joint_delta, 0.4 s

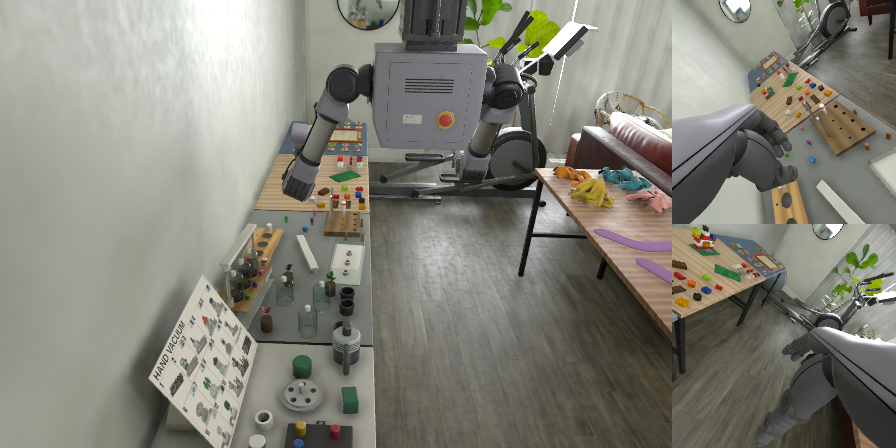R joints 23 -3 76 -3 -62 1, 621 -251 304, 0 0 -100, 100 0 0, 96, tips 15 -12 123, 26 105 124, 5 106 125, -16 106 122, -40 102 103. L joints -4 24 112 19 -69 9, 462 372 334, 0 0 -100, -100 0 0, 21, tips 15 -29 125, 22 -65 126, 5 -64 125, -11 -40 67, -27 -37 60. Torso joints 789. Base. Camera -1417 177 1092, 89 4 -46, 5 -100 1

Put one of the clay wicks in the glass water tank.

L500501500500500500499t500500500i500500500m500500500r500500499l500500499 B579444499
